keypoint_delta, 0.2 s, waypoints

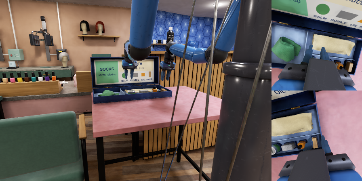R 210 188 1098, -9 95 29, 96 1 27, 30. L -50 173 1086, -7 93 37, 96 -4 27, 30. Base. Camera 309, 0 25 97, 100 0 0

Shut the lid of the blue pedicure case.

R532490461503502495503501495 L513465495491499504491496504 B500500500
